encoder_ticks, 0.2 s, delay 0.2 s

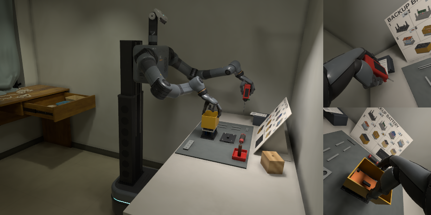R joints 41 51 -72 126 16 -84 89, 489 -75 158, 0 -1 -100, 100 -7 1, 81, tips 17 -3 125, 28 95 125, 6 95 125, -14 42 57. L joints 37 41 -25 91 28 -77 40, 693 284 244, 1 2 -100, -99 -16 -2, 36, tips 13 -21 123, 26 -72 125, 6 -75 125, -14 -67 121. Torso joints 690. Base. Camera 654 -1564 613, -31 91 -28, 94 33 3
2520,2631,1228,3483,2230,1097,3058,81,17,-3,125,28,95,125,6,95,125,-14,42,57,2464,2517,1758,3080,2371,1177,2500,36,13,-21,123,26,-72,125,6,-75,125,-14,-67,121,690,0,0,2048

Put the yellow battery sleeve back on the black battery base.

2487,2610,1197,3429,2174,1142,3071,66,18,21,127,27,80,126,6,80,124,-13,41,57,2463,2518,1759,3083,2371,1175,2500,21,18,-53,113,24,-52,120,6,-62,122,-15,-67,121,690,0,0,2048
